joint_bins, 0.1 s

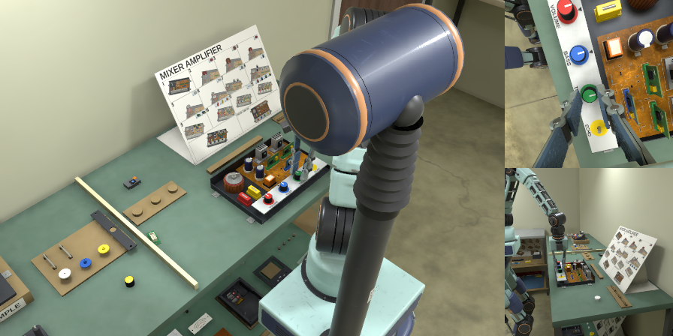R joints 56 34 14 110 -2 42 -133, 361 -283 914, 1 15 -99, 100 1 1, 26. Torso joints 397. Base. Camera -273 573 1904, 51 -53 -68, -72 -70 1

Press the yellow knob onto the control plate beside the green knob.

125 121 129 132 129 130 133 67 128 128 128 128
